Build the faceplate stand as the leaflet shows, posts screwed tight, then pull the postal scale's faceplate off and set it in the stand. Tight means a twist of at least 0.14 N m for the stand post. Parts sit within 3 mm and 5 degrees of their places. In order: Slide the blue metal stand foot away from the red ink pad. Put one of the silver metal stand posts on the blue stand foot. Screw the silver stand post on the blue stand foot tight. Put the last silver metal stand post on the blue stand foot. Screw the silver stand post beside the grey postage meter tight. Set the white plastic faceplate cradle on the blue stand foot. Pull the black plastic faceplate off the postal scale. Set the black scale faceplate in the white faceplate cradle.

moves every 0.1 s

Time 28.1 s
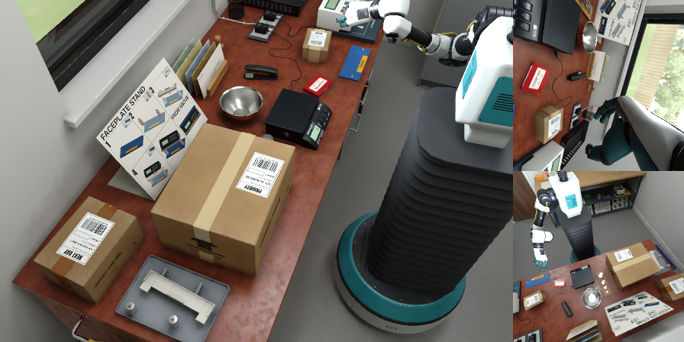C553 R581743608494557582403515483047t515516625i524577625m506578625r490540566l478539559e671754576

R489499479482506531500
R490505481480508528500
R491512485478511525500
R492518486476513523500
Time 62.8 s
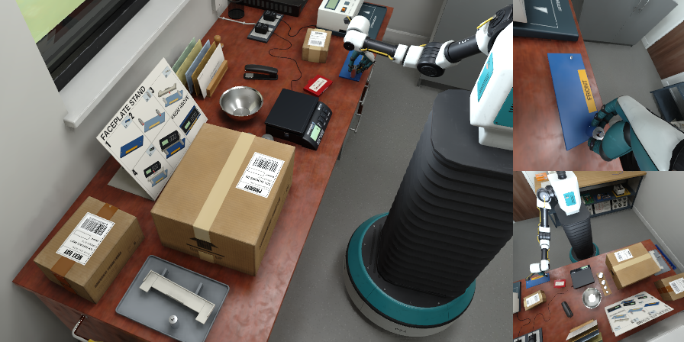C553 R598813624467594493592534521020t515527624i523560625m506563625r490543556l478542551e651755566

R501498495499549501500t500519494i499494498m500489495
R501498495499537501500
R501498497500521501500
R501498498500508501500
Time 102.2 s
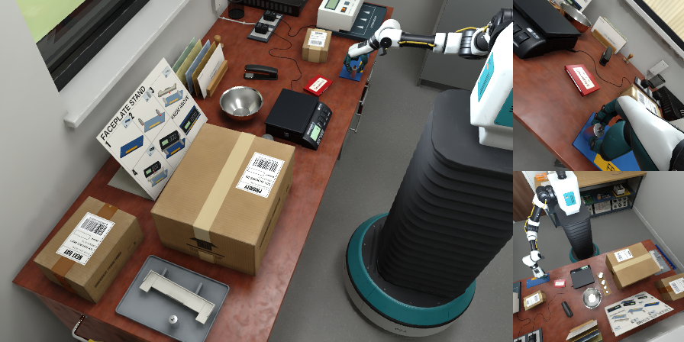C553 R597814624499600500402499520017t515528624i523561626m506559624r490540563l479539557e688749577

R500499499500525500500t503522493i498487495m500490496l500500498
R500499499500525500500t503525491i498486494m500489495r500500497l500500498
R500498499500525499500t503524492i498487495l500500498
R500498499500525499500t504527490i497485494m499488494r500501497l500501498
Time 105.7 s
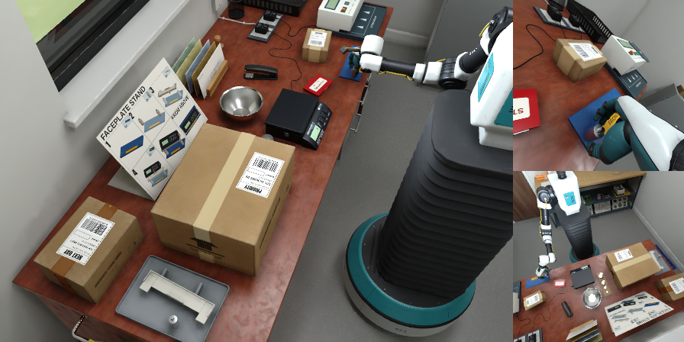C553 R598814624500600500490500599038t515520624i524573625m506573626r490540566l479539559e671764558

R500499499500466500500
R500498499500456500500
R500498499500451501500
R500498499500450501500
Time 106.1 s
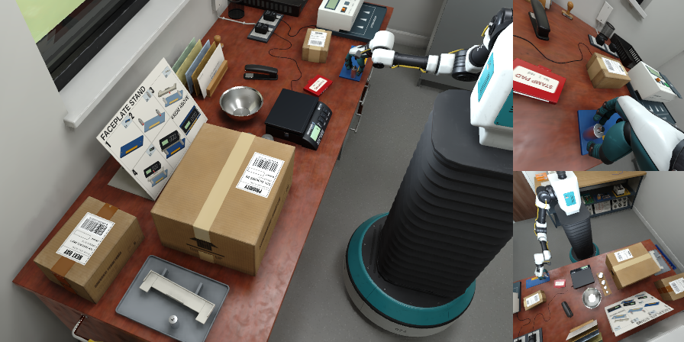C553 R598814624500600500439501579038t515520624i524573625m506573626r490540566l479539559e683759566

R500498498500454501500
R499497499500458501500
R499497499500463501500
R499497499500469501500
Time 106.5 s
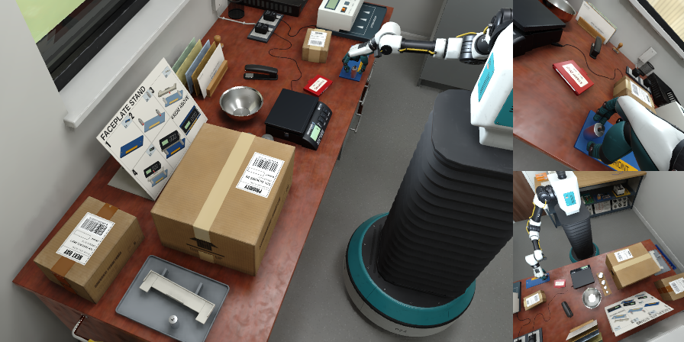C553 R598814624500600500405500531038t515520624i524573625m506573626r490540566l479539559e688750576

R500497499500477501500
R500498499
hold
hold
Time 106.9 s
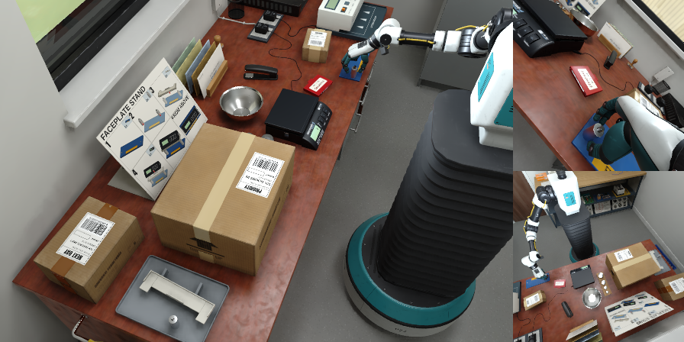C553 R597814624499600500401499512038t515520624i524573625m506573626r490540566l479539559e687748579

R500498499500500500500
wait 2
Rt500504500i500495500m500495500
Rt500505500m500494500
Ri500495500
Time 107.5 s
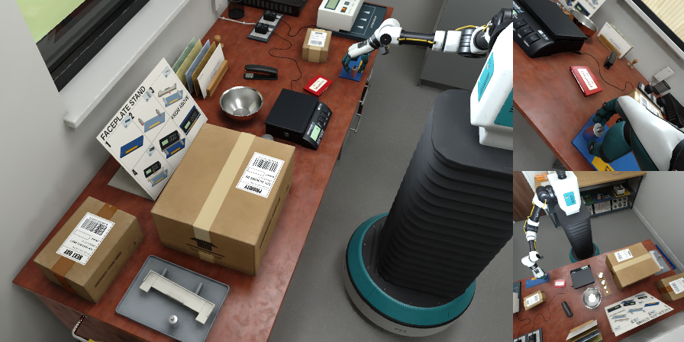C553 R597814624499600500401499511030t515524624i524569625m506569626r490540566l479539559e687748579

Rt500504500i500495500m500494500
Rt500504500i500495500m500494500
Ri500495500m500494500
Rt500501500i500495500m500494500
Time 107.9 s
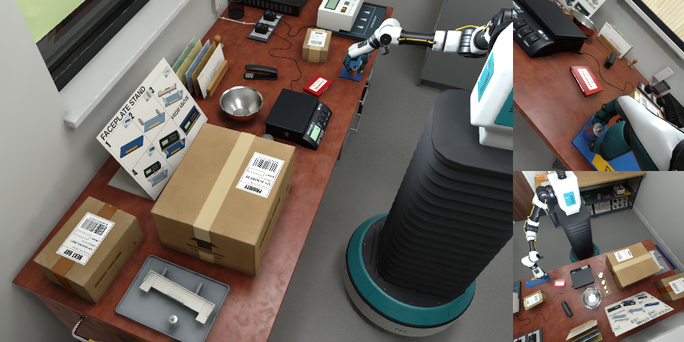C553 R598814624499600500401499511022t515527624i524564625m506563626r490540566l479539559e687748579

Rt500499500i500495500m500494500
Ri500499500m500497500
Rt501513497i499495498m500495497r500500499l500501499
Rt503526492i498490496m500491494r500500497l500500498
Rt503526491i498489496m500490494l501500497
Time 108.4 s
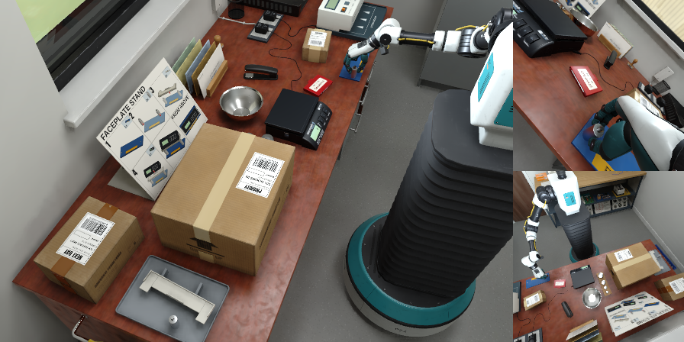C553 R597814624499600500401499511018t515528624i523562625m506559625r490540565l479539558e687748579

R500498498500501500500t503524492i498488496m499489495r500500497l501500497
R500498499500509500500t502523492r500500497
R500498499500518499500r500500497l500500498
R501498499500523499500t503524492m500489495r500500497l500500498
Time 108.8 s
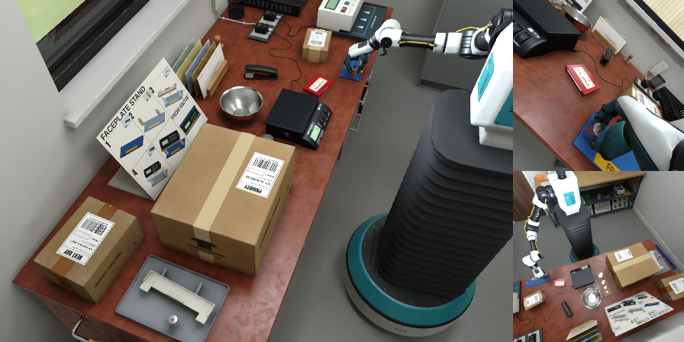C553 R598814624499600500402499519016t514529624i524562625m505559625r490540562l479539556e688749577

R500498499500525500500t505525491i498487495m500488494r500500497l500500498
R500498499500525500500t507528489i498485494m500486493l500501498
R500498500500525500500t508531487i497484494m500484492r500501497l500501498
R500498500500519500500t509532487
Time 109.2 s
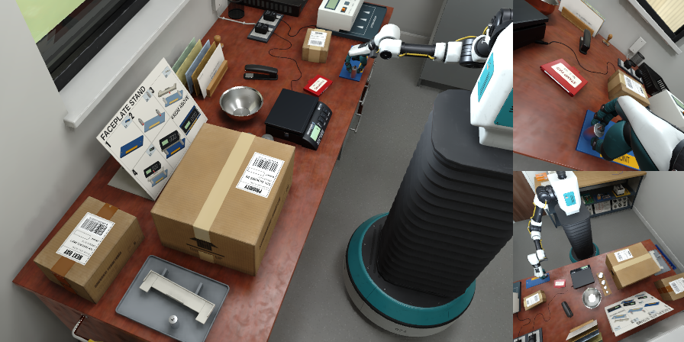C553 R598814624500600499414500551015t511530623i525560625m506560625r490540559l479540553e688754572

R500498499501513500500t510532487l500501499
R500498499500510500500t511532487r499501499l500501499
R500498499500509500500
R501498499500509500500t513532486m497483491r499501499l500501499
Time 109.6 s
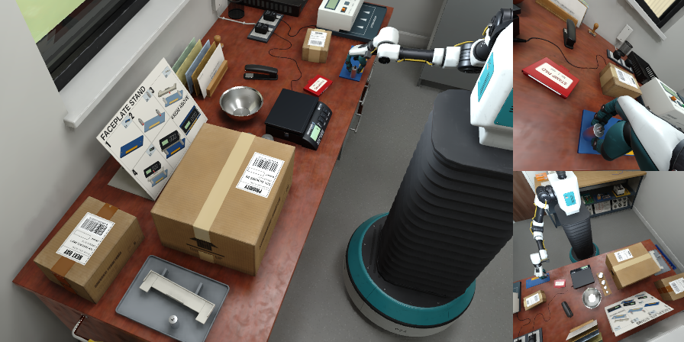C553 R598814624499600500426499567015t509530624i524560625m508560625r490541557l478541551e687756569

R501498499500508499500
R500498499500508499500t514532486r500502499
R500498499500498500500t515531486i496483493m501487493
hold
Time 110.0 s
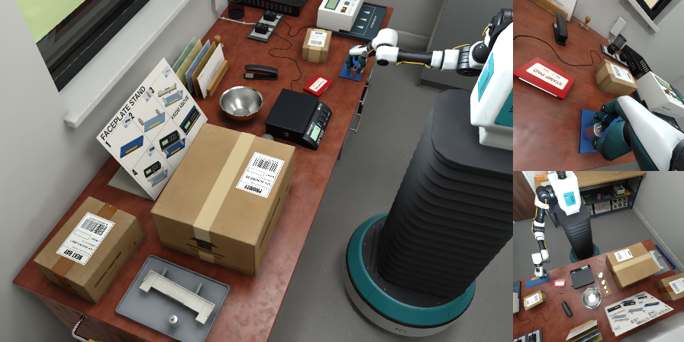C553 R598814624499600500430500572013t510531623i524561625m503557624r490543556l478542551e686757568

hold
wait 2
Rt508520494i498488496m500492497
Rt501503499i500498499m500499499
Rt500498500i500502500m500502500
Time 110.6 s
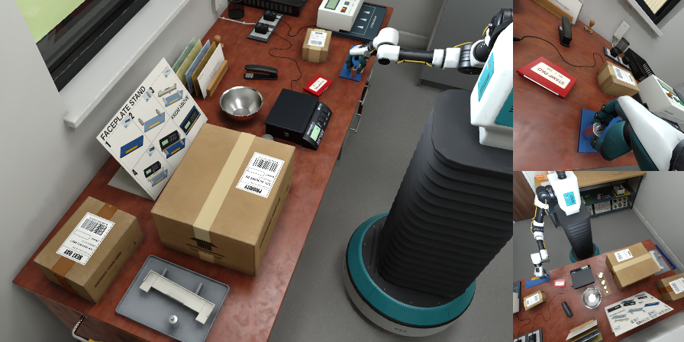C553 R598814624499600500428500569014t512531623i524562625m505557624r490543556l478542551e687757568

Rt501497500i500504500m500504500
Rt502493500i500508500m500510500r500499501l500499501
Rt503489500i500511500m501516500r500499502
Rt504491501i500507500r500498506l500499504
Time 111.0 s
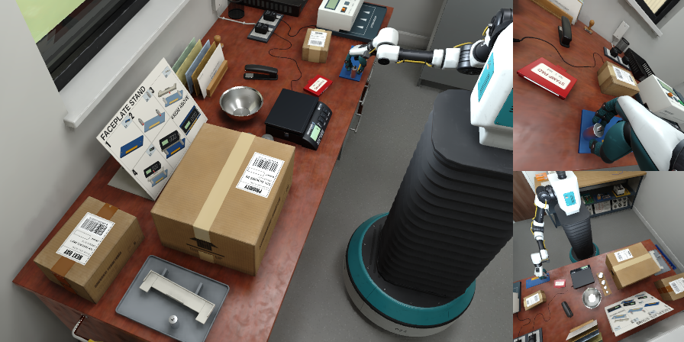C553 R598814624499600500428500570030t513523624i524570625m505567624r490542557l478541551e686757568

Rt502496501m501506501r500499504l501499503
Rt501501501r500498507l501499506
Rr500499505
Rl500499504
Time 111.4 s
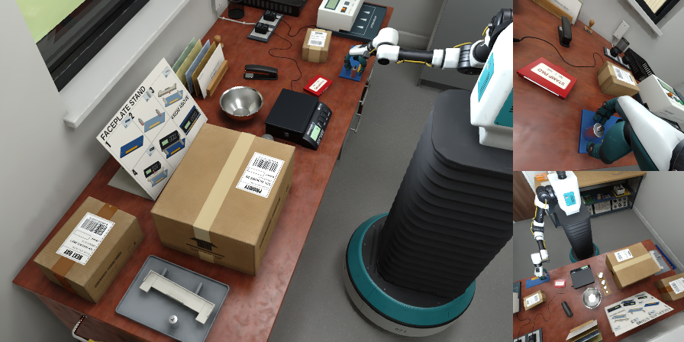C553 R598814624499600500428500570039t515520625i524573625m506573625r490540564l479540557e686757568

Rr500500502l500500502
hold
hold
R500488499t500495500i500504500m500505500
R500476498501500501500
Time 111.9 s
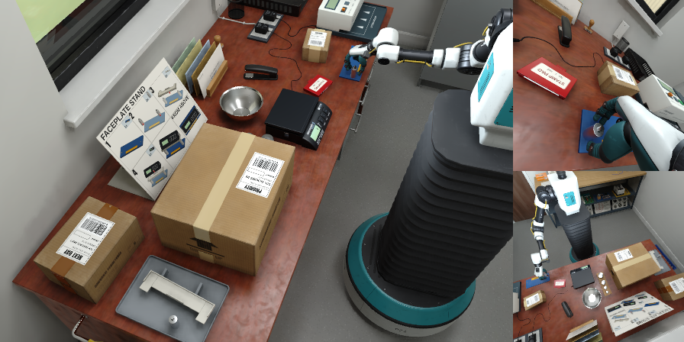C553 R598814624499600500428500570038t515520625i524573625m506573625r490540566l478539559e687756569

R500461496503500501500
R500453492506499502500
R499449483512498505500
R499450473517497509500
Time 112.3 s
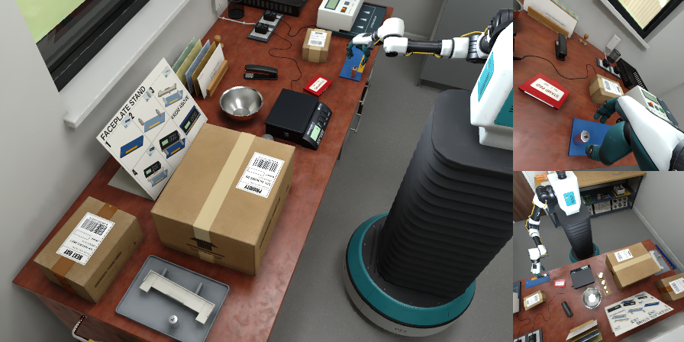C553 R598796621495599509428491569047t515516625i524577625m506578625r490540566l478539559e695749575

R499452466518497513500
R498452465517497515500
R498455464515497516500
R498456464513497518500
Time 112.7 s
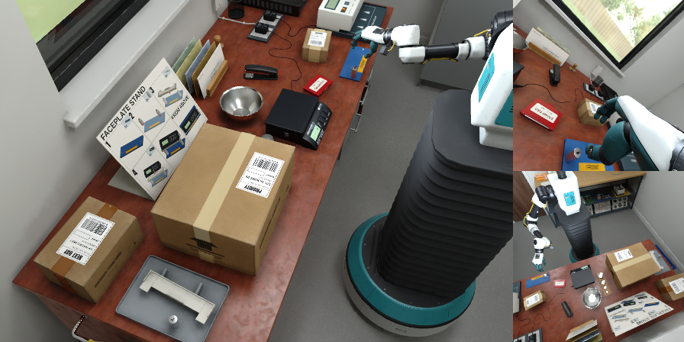C553 R597776609476592532430461560047t515516625i524577625m506578625r490540566l478539559e706746573

R498459465510498518500
R499463467508498518500
R499471473506498514500
R499480481504498510500
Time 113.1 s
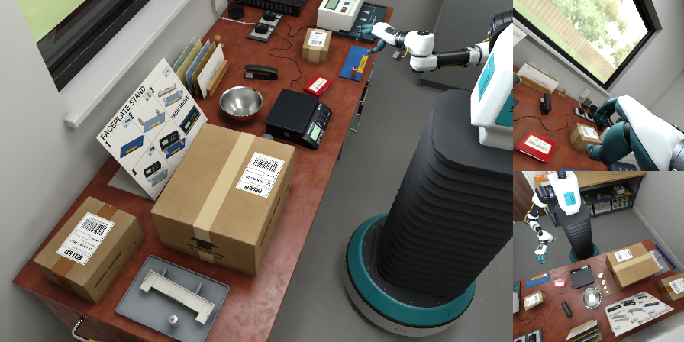C553 R596762598456580541439440553047t515516625i524577625m506578625r490540566l478539559e712747568

R498489490
hold
hold
hold
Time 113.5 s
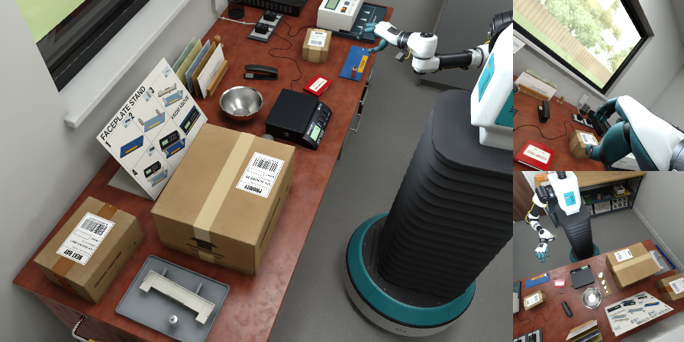C553 R596759594451576542443435550047t515516625i524577625m506578625r490540566l478539559e713748567

R498499498
R498499498 B500501501
B503506508
B507517521
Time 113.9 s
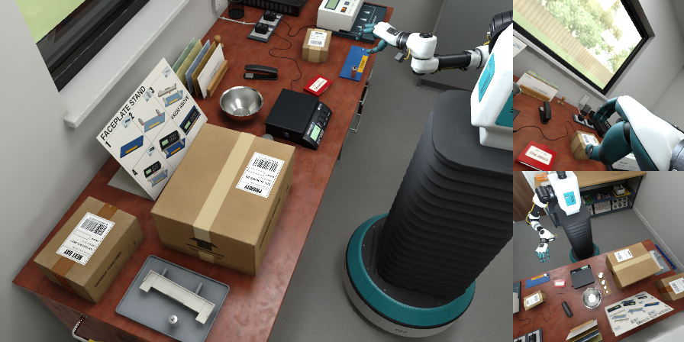C553 R595759593451576541442435550047t515516625i524577625m506578625r490540566l478539559e711748566

R496499497501500500500 B511530537
B515541550
B518551562
B520557570
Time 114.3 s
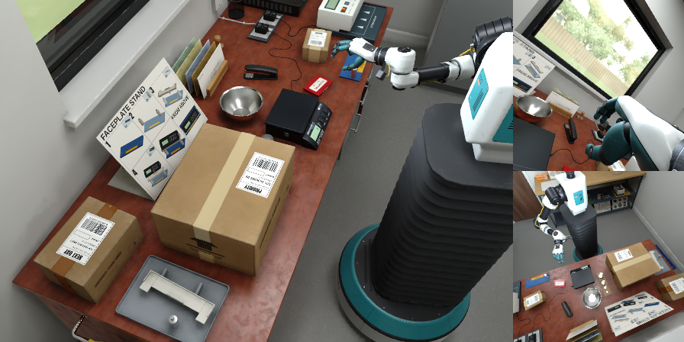C553 R569758569445576535436435541047t515516625i524577625m506578625r490540566l478539559e689750555

B521561575
B521561576
B520559573
R501499500 B519554567
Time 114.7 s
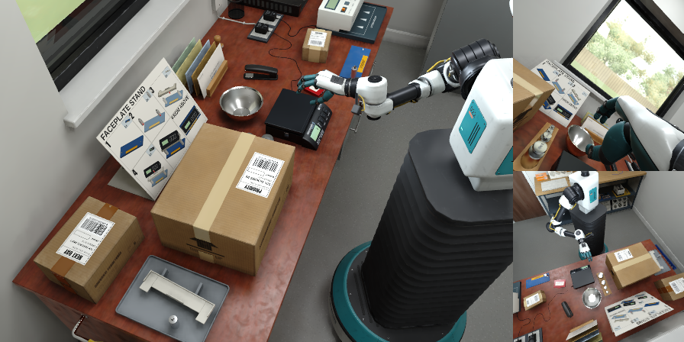C553 R537759524439576523429435527047t515516625i524577625m506578625r490540566l478539559e657749537

B516546557
B513536544
B509523529
B505511515
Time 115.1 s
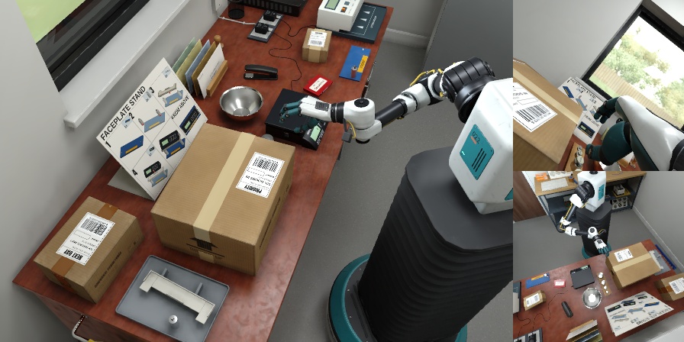C553 R522758490437576514426435517047t515516625i524577625m506578625r490540566l478539559e639748523

B505505510
B512509518
B522518533
B532527548
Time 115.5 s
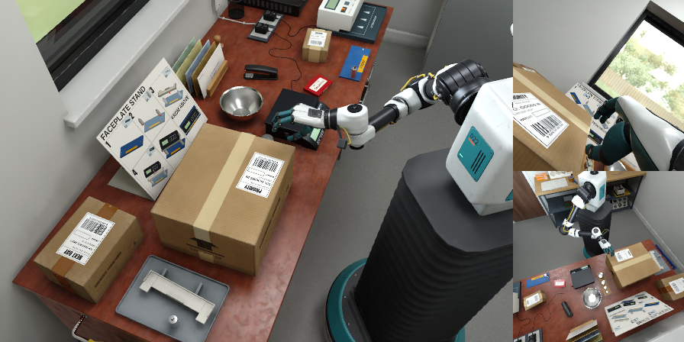C553 R514759479436576509425435512047t515516625i524577625m506578625r490540566l478539559e630749517

B540533559
B546539568
B548541573
B549543576
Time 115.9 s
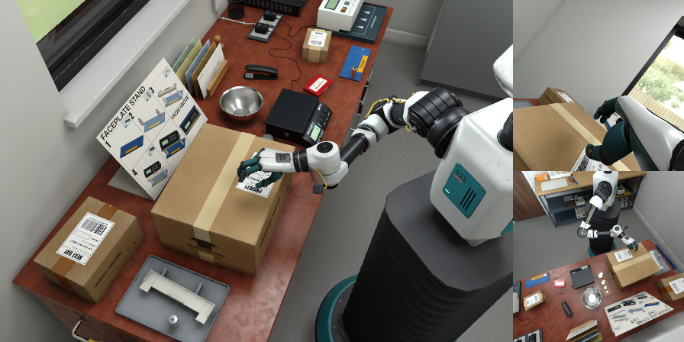C553 R489759429435576497424435497047t515516625i524577625m506578625r490540566l478539559e599750492

B547541573
B545539569
B539533560
B533528550
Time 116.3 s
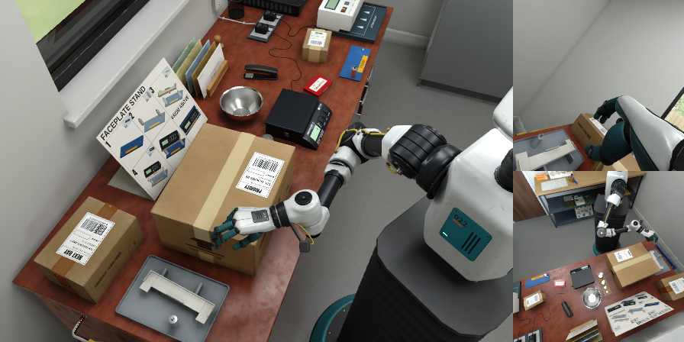C553 R477759381437576485426435482047t515516625i524577625m506578625r490540566l478539559e571749463

B523519535
B514511521
hold
hold
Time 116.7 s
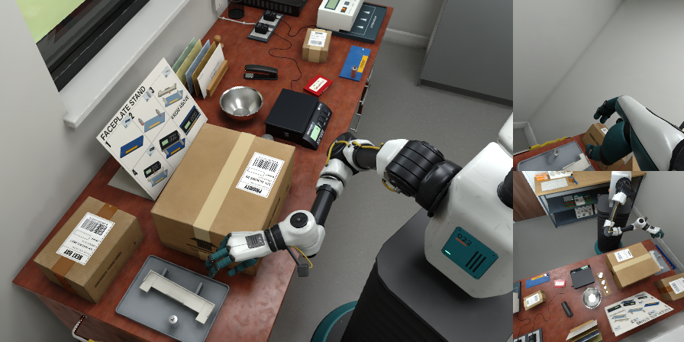C553 R475759367438576482427435478047t515516625i524577625m506578625r490540566l478539559e562747452

hold
hold
hold
hold
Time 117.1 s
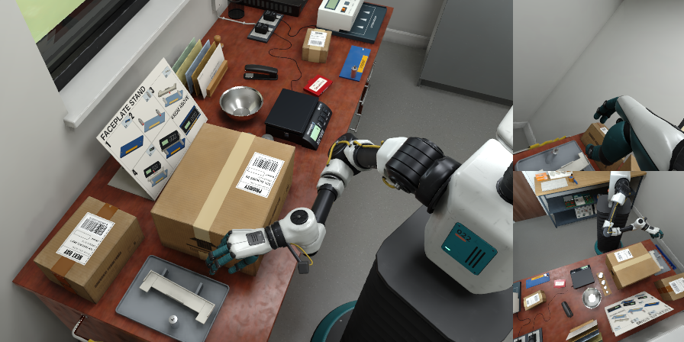C553 R476759368438576481427435479047t515516625i524577625m506578625r490540566l478539559e563749452

hold
hold
hold
R492507497501502496500
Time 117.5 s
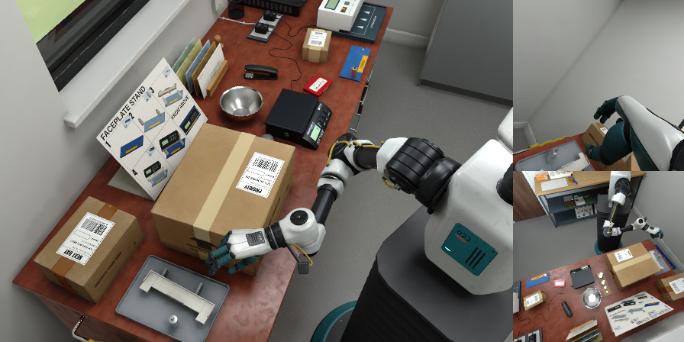C553 R475759368438576481427435479047t515516625i524577625m506578625r490540566l478539559e562749452

R483517494501504491500
R472528491502507486500
R466536490503508483500
R461540489503509480500
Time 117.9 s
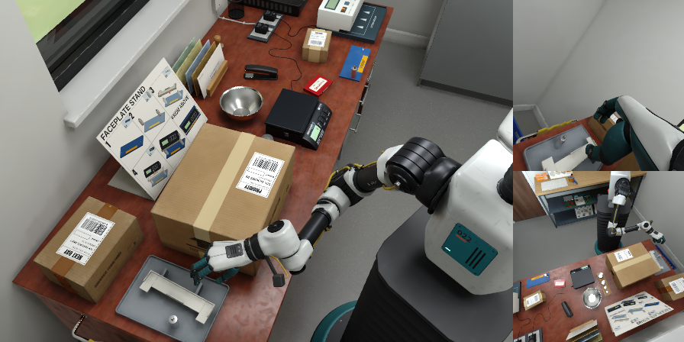C553 R464772366453588489414452485047t515516625i524577625m506578625r490540566l478539559e562762434

R459542489503509479500
R458543489503509479500
R459543490503510480500
R461541491503510480500
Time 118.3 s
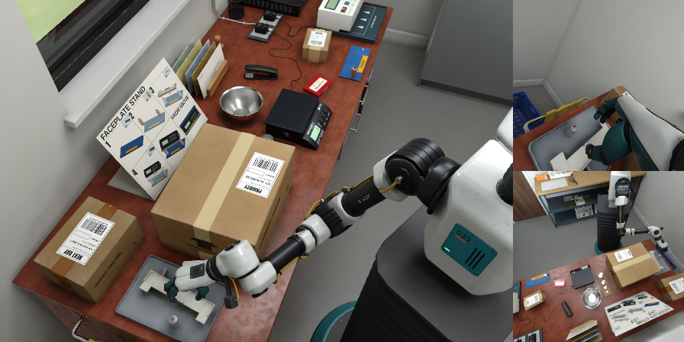C553 R450788363477597496403477494047t515516625i524577625m506578625r490540566l478539559e549766411

R463538492503509481500
R471530494502507485500
R480520497502505490500
R491510499501503496500
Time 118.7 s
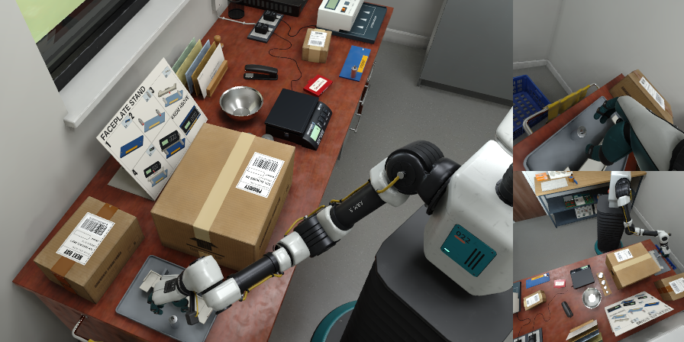C553 R438802360500600500400500504047t515516625i524577625m506578625r490540566l478539559e536761394

hold
R501498501
hold
hold
hold
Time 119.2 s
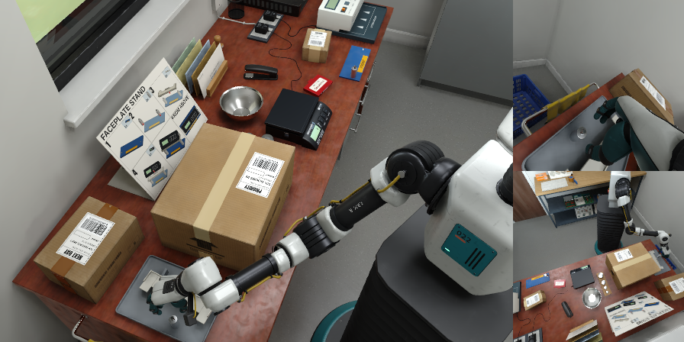C553 R438803360500600500400500504047t515516625i524577625m506578625r490540566l478539559e536760393

R501505494
R502512488
R503518489
R502520495500500500500
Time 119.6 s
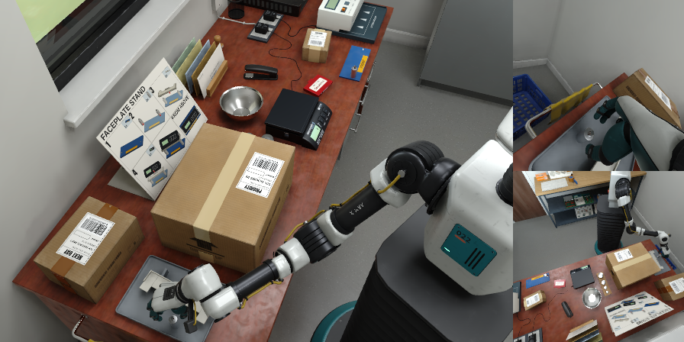C553 R438807356500600500400500504047t515516625i524577625m506578625r490540566l478539559e536760389

R501520499
R501517500
R501510500
hold
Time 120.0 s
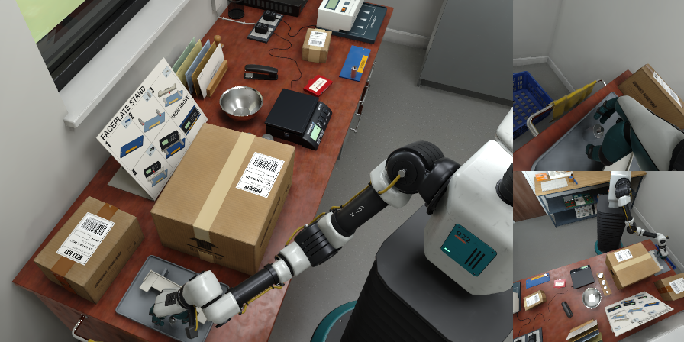C553 R438815356500600500400500504047t515516625i524577625m506578625r490540566l478539559e536760387

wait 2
R502498500
Rt500507500i500495500m500495500
hold
Rt500507500i500495500m500495500
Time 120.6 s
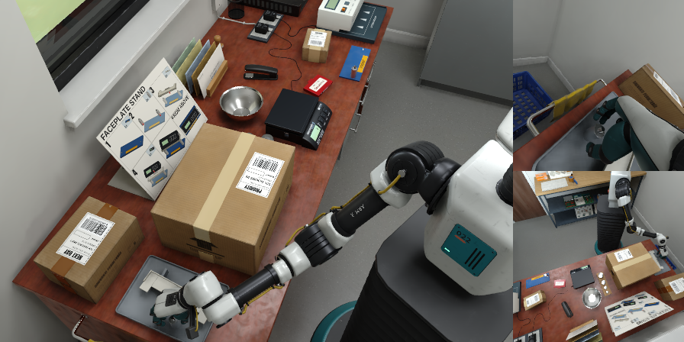C553 R438815356500600500400500504042t515518625i524575625m506576626r490540566l478539559e536760387

Rt500505500i500495500m500495500
Rt500505500i500495500m500495500
Rt500505500i500495500m500495500
Rt500505500i500494500m500495500
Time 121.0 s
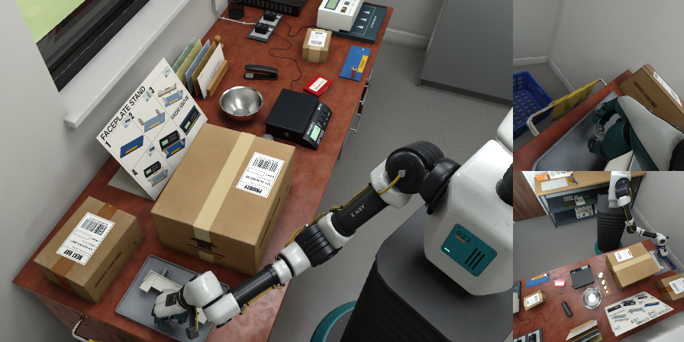C553 R438815356500600500400500504028t515526625i524568625m506569625r490540566l478539559e536760387

Rt500506500i500495500m501495500
Rt500500499i500494500m501495500
Ri500494500m500495500
Rt500502500i499499500m500499500
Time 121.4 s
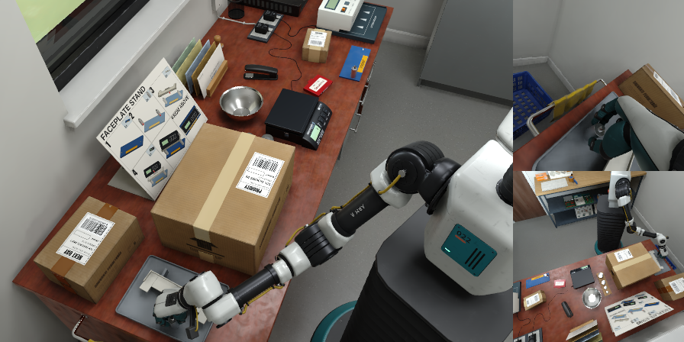C553 R438815356500600500400500504021t515527624i524562626m507563626r490540566l478539559e536760387

Rt501513498i499497499m500497499r500500499
Rt502523494i498494497m500495497r500500497l501500498
Rt503526491i498490496m499490495
R501496500i498488496m499489495r500500497l501501497
